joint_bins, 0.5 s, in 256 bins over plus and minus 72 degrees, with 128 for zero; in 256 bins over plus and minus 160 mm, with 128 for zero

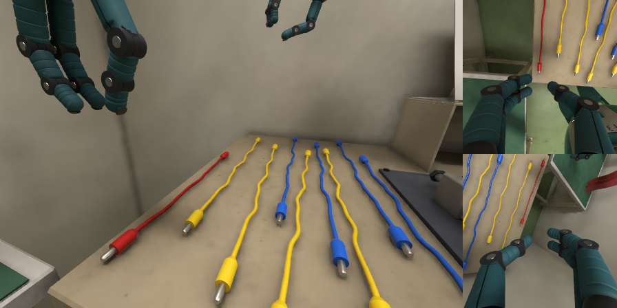R joints 88 79 -30 71 117 -99 -51, 562 -331 315, 16 61 -78, 20 75 63, 24, tips 0 -21 146, 12 20 147, -12 20 147. L joints 105 36 -54 109 91 -107 140, 410 -1 184, 5 -1 -100, -70 -72 -3, 24, tips 0 21 146, 12 -20 147, -12 -20 147. Torso joints 419. Base. Head -25 20. Camera 186 -39 192, 85 -40 -34, -42 -91 0

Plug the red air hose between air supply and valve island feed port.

149 102 93 125 103 129 170 47 128 128 128 128 128 128 128 128 128 128 128 128 128 128 128 128 48 128 128 128 128 128 128 128 128 128 128 128 128 128 128 128
